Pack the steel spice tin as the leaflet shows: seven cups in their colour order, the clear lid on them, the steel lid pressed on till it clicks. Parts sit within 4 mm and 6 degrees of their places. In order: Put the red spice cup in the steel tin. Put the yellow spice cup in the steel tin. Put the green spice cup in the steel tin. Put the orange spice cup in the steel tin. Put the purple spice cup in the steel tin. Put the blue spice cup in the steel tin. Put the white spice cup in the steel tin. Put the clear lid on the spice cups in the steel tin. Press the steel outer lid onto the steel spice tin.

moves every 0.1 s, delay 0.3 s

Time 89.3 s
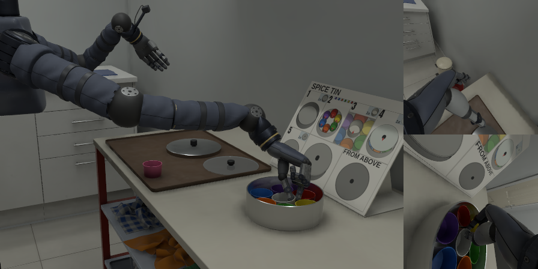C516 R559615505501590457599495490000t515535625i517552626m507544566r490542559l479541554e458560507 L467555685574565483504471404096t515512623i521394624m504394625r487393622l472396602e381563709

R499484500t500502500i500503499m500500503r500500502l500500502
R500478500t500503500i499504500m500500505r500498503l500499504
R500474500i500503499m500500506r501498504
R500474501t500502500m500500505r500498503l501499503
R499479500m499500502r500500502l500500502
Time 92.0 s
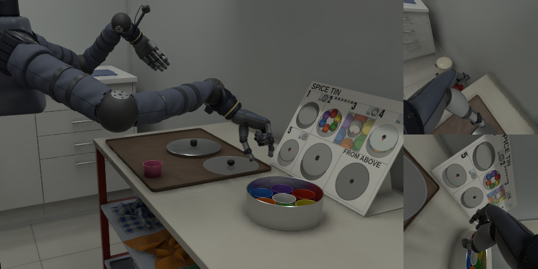C516 R542602548523589461593491536026t515518625i515575625m506544574r490540566l478539559e454561498 L467555685574565483504471405096t515512623i521394624m504394625r487393622l472396602e381563709

R481507545500486499500
R481510543500486499500
R483514539500487499500
R486518533500487499500
R490518523499489499500
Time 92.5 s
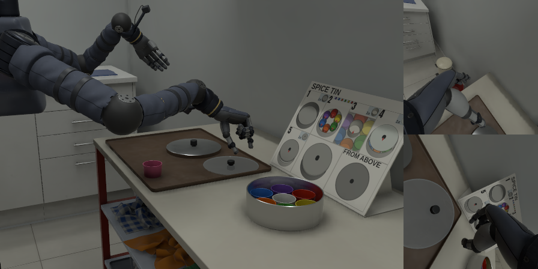C516 R531606576536588468578490561026t515518625i515575625m506544574r490540566l478539559e456566506 L467555685574565483504471405096t515512623i521394624m504394625r487393622l472396602e381563709

R494514513500492499500
R497508506
R498503502500499500500e501497500
Re502496499
hold
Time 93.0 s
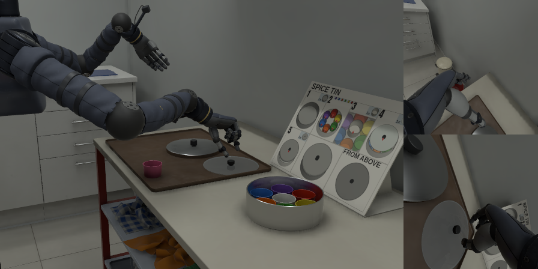C516 R525614590543587475565489575026t515518625i515575625m506544574r490540566l478539559e455570510 L467555685574565483504471405096t515512623i521394624m504394625r487393622l472396602e381563709

hold
hold
hold
R501507499t500507500i500495500
R501515499
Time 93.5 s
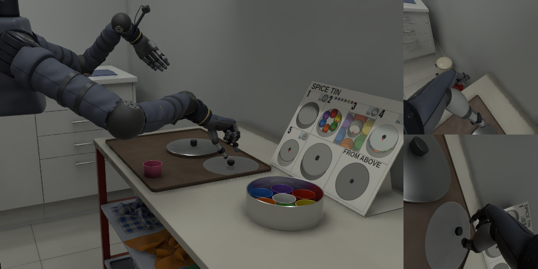C516 R525615590543587475565489576026t515518625i515575625m506544574r490540566l478539559e456569510 L467555685574565483504471405096t515512623i521394624m504394625r487393622l472396602e381563709

R500518500t500507500i500495500
R500515500t500506500i500495500
R499509500t500506500i500495500
Rt500506500i500495500
Rt501506500i500494500
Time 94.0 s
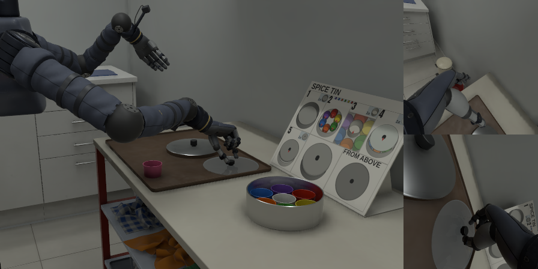C516 R525621590543587475565489576017t515526625i515570626m506544574r490540566l478539559e455571511 L467555685574565483504471405096t515512623i521394624m504394625r487393622l472396602e381563709

Rt501506500i500494500
Rt501504499i500497499
Rt501508497i501493497m500500498r500500498l501500499
Rt502512496i502490497m500500497r500500497l501500497
Rt501508497i501493498
Rt501505499i500496499m500500497r500500497
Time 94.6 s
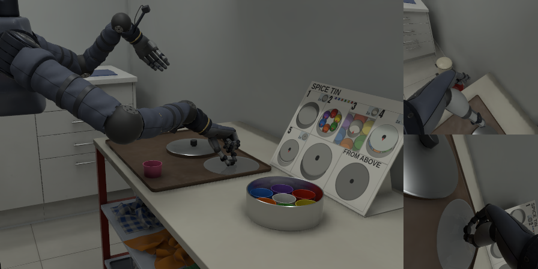C516 R525622590543587475565489576009t514531625i515565626m506544574r490540566l478539559e455572511 L467555685574565483504471405096t515512623i521394624m504394625r487393622l472396602e381563709

R500498500m500500497r500500497l500500498
R500489500m500500497l500501498
R500478500m500500497r500501498
R500471500
R500471500i501495499m500500499
